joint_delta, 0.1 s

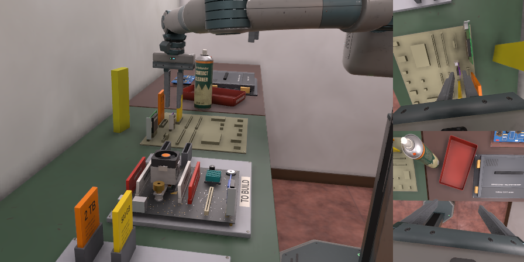R joints 103 59 -86 125 -76 99 -113, 475 -297 270, 0 0 -100, 0 -100 0, 128. L joints 87 36 -96 91 -93 82 -27, 658 205 88, 1 0 -100, 99 13 1, 25. Torso joints 785. Base. Camera 265 1342 411, 25 -91 -33, -96 -27 3

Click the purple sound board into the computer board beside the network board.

R499500499500499499500500 L490494486489494486497500 B500500500
